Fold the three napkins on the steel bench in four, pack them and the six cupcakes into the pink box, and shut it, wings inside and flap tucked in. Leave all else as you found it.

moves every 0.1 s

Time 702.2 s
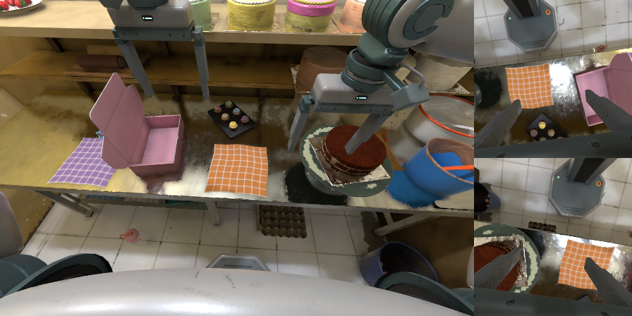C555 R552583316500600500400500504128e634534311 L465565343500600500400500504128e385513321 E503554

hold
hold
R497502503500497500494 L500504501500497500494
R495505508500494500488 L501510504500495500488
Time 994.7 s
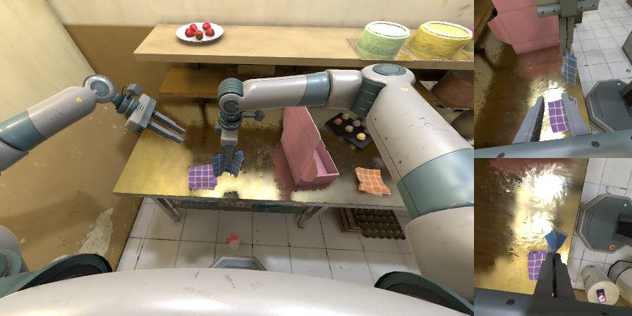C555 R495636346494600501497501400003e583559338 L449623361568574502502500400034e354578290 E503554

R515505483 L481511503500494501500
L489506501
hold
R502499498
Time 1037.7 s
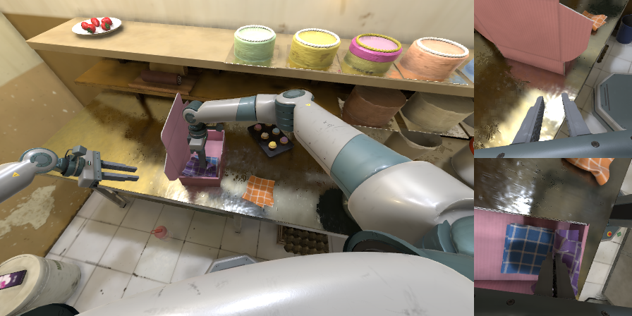C555 R463670360499598479496479402003e542581349 L400653338557577530546500411035e343582237 E488554

R502512516498500500500
R502512516497500500500
R502512515
R502513514498500501500
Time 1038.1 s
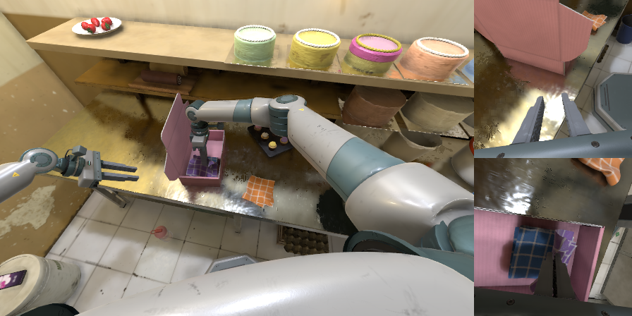C555 R464675365500597475496475403003e538584347 L400653338557577530546500411035e343582237 E488554

R501512512
R502511511
R502509509500501500500
R502509507
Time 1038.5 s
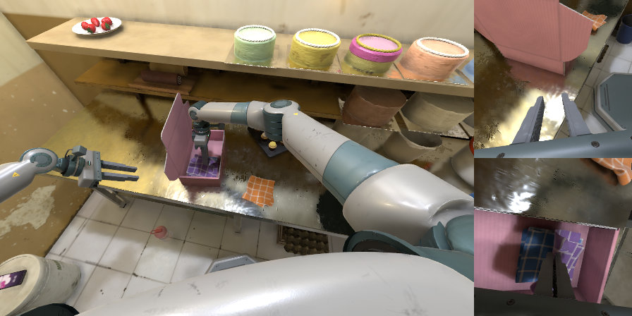C555 R464679370499597474496474403003e534587345 L400653338557577530546500411035e343582237 E488554

R502508507
R502508506
R502506505
R501505503
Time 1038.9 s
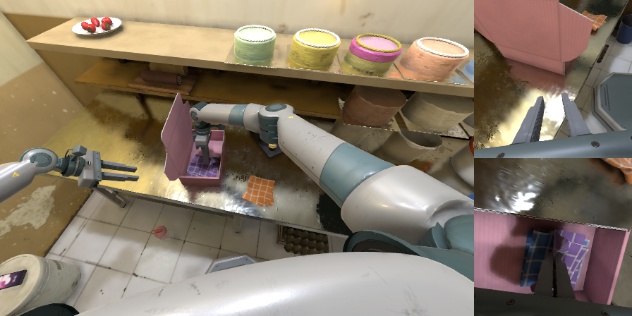C555 R464682372499597474496474404003e531588343 L400653338557577530546500411035e343582237 E488554

hold
hold
hold
hold
R502500499499500500500
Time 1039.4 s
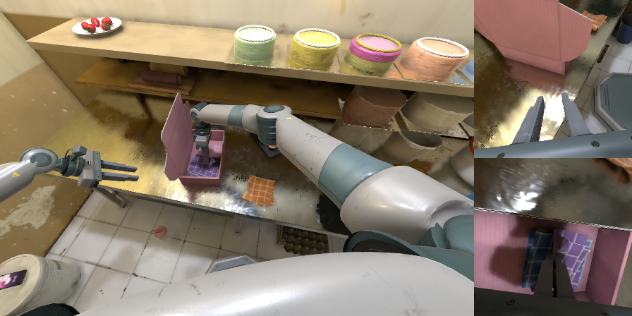C555 R464683373499597474496474403003e530589343 L400653338557577530546500411035e343582237 E488554

R502502499498500500500
R501503500497500500500
R501503500497499500510
R501501502498500500508
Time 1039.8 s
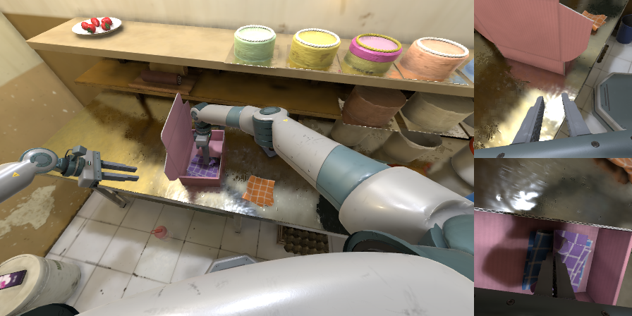C555 R464684373499596471496471404007e527590341 L400653338557577530546500411035e343582237 E488554

R502499504500500500515
R502497506
R503496507
R503495508
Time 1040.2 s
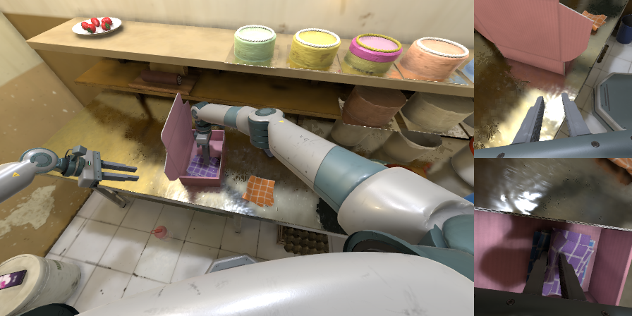C555 R464684375499596471496471404022e524590340 L400653338557577530546500411035e343582237 E488554

R502495508501500500500
R501495508503500500500
R501495508504500500500
R503494509505500500503
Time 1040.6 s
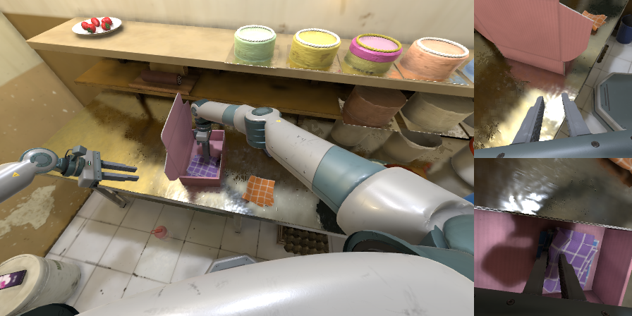C555 R464683379499596473496473404022e522588340 L400653338557577530546500411035e343582237 E488554

R503493508505500500500
R503490507505500500500
R502487506505500500500e507489507
R502484506505500500500
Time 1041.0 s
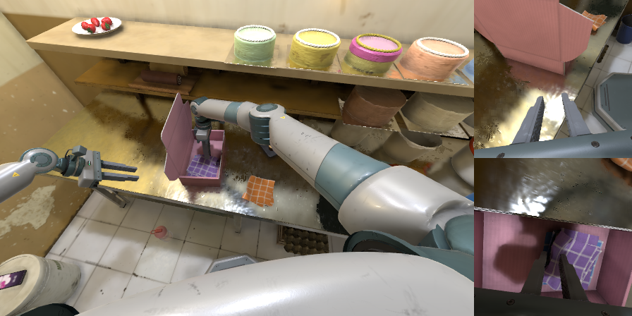C555 R464681382499598479496478402025e525586342 L400653338557577530546500411035e343582237 E488554

R502481504505500500503
R501478499505500500500
R502475494506500500500
R502473486506500500500
